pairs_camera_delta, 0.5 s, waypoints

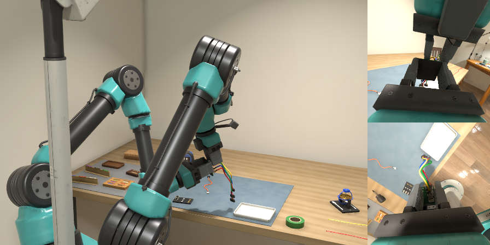R 105 125 1645, 29 88 37, 38 24 -89, 28. L 76 148 1653, 88 -37 28, 38 24 -89, 44. Camera 739, 1 -97 -25

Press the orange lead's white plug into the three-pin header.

R: position x=+17 y=-22 z=+25 rotation rx=-1.5 ry=-6.5 rz=-0.3 grip=-5 | L: position x=+0 y=+0 z=+0 rotation rx=-0.2 ry=-0.2 rz=+0.4 grip=-10
